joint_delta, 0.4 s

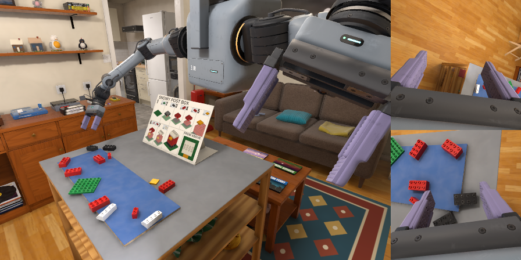R joints 62 86 -98 79 -20 31 -112, 459 -570 139, 52 42 -75, 51 -85 -12, 78. L joints 77 125 -57 130 -65 15 -44, 325 531 451, 59 -3 -80, 38 -87 32, 94. Torso joints 749. Base. Camera 508 658 551, -46 -80 -38, -86 51 -2

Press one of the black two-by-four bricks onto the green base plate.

R541465379458609509579500
